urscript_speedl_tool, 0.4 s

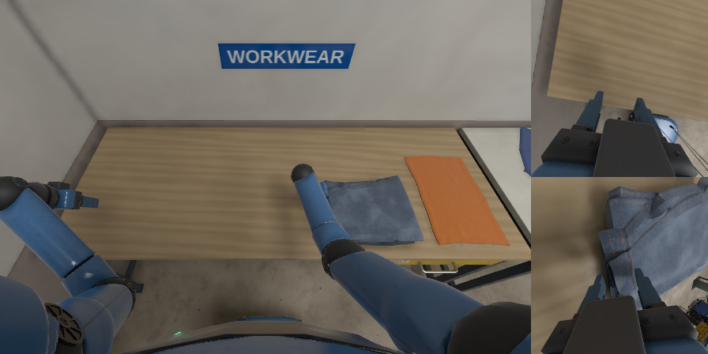R 223 851 466, 45 89 0, 89 -45 0, 54. L -551 650 360, 0 91 41, 100 0 0, 57. Base. Head 0 55. Camera 1750, 0 82 57, 100 0 0

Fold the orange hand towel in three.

speedl(in_tool([-0.002, -0.021, -0.046, 0.08, 0.03, 0.01]), a=5) # right
rq_move(77) # right
speedl(in_tool([0.000, 0.000, 0.000, 0.00, 0.00, 0.00]), a=5) # left
rq_move(101) # left
set_base([0.000, 0.000, 0.000])
set_head([0.00, 0.00])
